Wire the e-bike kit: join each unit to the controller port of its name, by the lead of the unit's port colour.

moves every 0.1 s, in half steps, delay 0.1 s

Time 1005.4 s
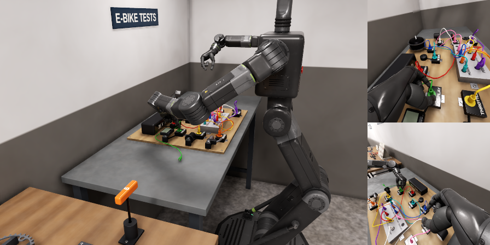C520 R537574694509582443401500484013t515528624i515566625m506543574r490540566l479539559e627536696 L490630598551586504506501400012t515472625i515434626m506457574r490460566l478461560e509579509

L499502502501530487500
L500502500499524490500
L499500497499514494500
hold
hold
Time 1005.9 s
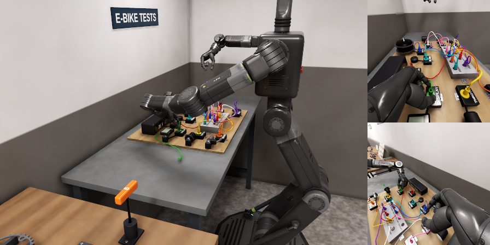C520 R537574694509582443401500484013t515528624i515566625m506543574r490540566l479539559e627536696 L490630598557582495489501401012t515472625i515434626m506457574r490460566l478461560e508577521

hold
hold
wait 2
L501498498t500493500i500506500
hold
Lt500493500i500506500
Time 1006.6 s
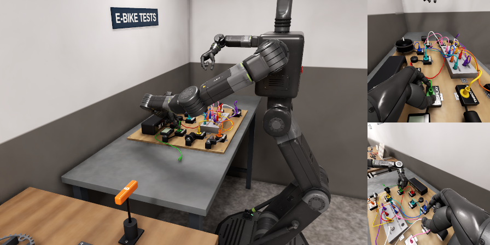C520 R537574694509582443401500484013t515528624i515566625m506543574r490540566l479539559e627536696 L490630598557582495489501401007t515469625i515437626m507457574r490460566l478461560e508577521

Lt500494500i501506500
Lt500494500i500503500
Lt501491497i502509497r500500499
Lt502477490i504523490m500500497r500500497l501500498
Lt504465481i507535480
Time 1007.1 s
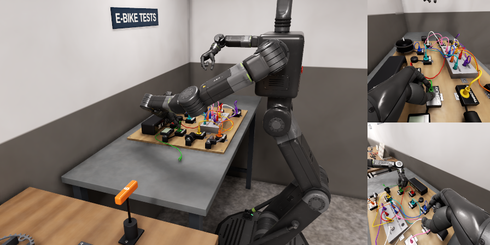C520 R537574694509582443401500484013t515528624i515566625m506543574r490540566l479539559e627536696 L490630598557582495489501401000t515464625i516441626m506457574r490460566l478461559e508577521

Lt505463480i506537478m500500497r500500497l501500497
Li504538477m500500497r500500497
Lm500500497l501500497
Lt508464480i507537478m500500497r500500497
Lm500500497l500500498
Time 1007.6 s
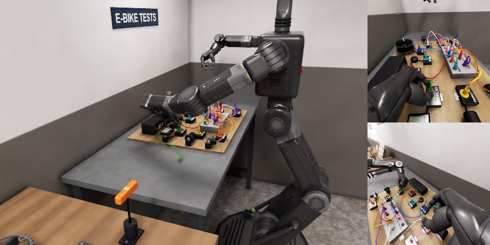C520 R537574694509582443401500484013t515528624i515566625m506543574r490540566l479539559e627536696 L490630598557582495489501401000t513462624i517442626m507457569r491460561l479461555e508577521

Lm500500497r499500497l500500498
hold
Lm500500497r500499498l500499498
hold
hold
L502502497m500499499r499499499l500499499
